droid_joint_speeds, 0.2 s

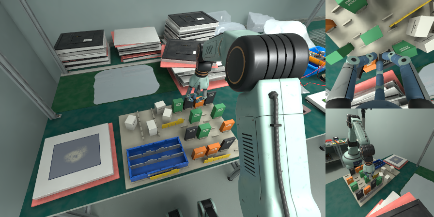R joints 13 33 78 5 63 -48, 535 -116 887, -5 5 -100, 85 53 -2, 14, tips 0 -16 147, 13 7 147, -12 7 146. Torso joints 191. Base. Camera 52 190 1437, 63 -17 -75, -26 -96 0

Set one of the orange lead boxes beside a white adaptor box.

[0.15, 0.25, -0.51, -0.06, 0.11, 1.09, 0.90, 0.000, 0.000, 0.000, 0.000, 0.000, 0.000, 0.000, 0.000, 0.000, 0.000, 0.000, 0.000, 0.00]
